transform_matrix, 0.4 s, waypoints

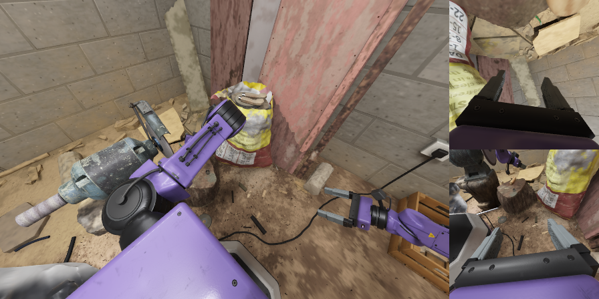R 525 -59 434, -12 88 -46, 99 14 2, 94. L 446 650 342, 43 74 -52, -67 65 36, 76. Camera 106 55 981, 47 46 -75, 70 -72 0
right matrix: -0.080 0.989 -0.121 0.525 0.457 0.144 0.878 -0.059 0.886 0.015 -0.464 0.434; gripper: 0.094
left matrix: -0.604 -0.668 0.434 0.446 -0.190 0.650 0.736 0.650 -0.774 0.362 -0.520 0.342; gripper: 0.076

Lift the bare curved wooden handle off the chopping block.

right matrix: -0.080 0.989 -0.120 0.525 0.457 0.144 0.878 -0.059 0.886 0.015 -0.464 0.434
left matrix: -0.346 -0.919 0.189 0.397 -0.571 0.366 0.735 0.617 -0.745 0.146 -0.651 0.315
